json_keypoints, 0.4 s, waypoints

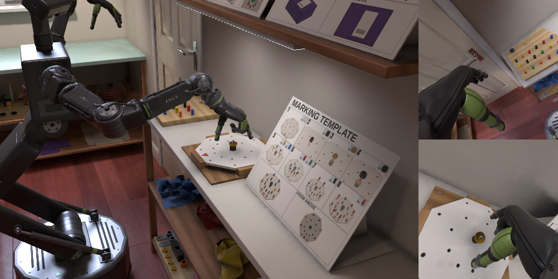R 554 -560 81, 2 -2 -100, 94 -33 3, 68, tips 17 -9 124, 15 104 124, 6 44 74, -10 40 66, -22 39 60. L 288 174 343, 0 0 -100, -100 0 0, 96, tips 15 12 123, 21 -106 124, 4 -106 125, -13 -107 122, -28 -104 102. Base. Camera -25 -1737 685, 35 84 -42, 92 -38 0
{"right": {"points": [551.0, -557.7, 201.3, 512.0, -546.0, 80.2, 595.3, -574.7, 82.6], "thumb": [16.9, -9.2, 123.8], "index": [14.6, 104.3, 124.0], "middle": [6.2, 43.6, 74.0], "ring": [-10.1, 39.9, 66.1], "little": [-21.5, 38.6, 59.9]}, "left": {"points": [287.7, 174.2, 463.2, 229.5, 174.3, 343.2, 345.5, 174.4, 343.1], "thumb": [15.0, 12.0, 123.1], "index": [21.1, -105.6, 124.2], "middle": [4.0, -106.2, 125.3], "ring": [-12.6, -106.9, 121.5], "little": [-28.1, -104.4, 102.2]}, "base": [0.0, 0.0, 0.000]}

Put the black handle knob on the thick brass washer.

{"right": {"points": [553.4, -544.5, 208.7, 522.6, -536.1, 87.8, 589.3, -557.8, 89.7], "thumb": [15.0, 5.2, 124.0], "index": [14.8, 94.2, 124.8], "middle": [6.2, 43.6, 74.1], "ring": [-10.1, 39.8, 66.1], "little": [-21.3, 38.6, 59.9]}, "left": {"points": [287.8, 174.3, 463.1, 229.7, 174.2, 343.2, 345.7, 174.2, 343.1]}}
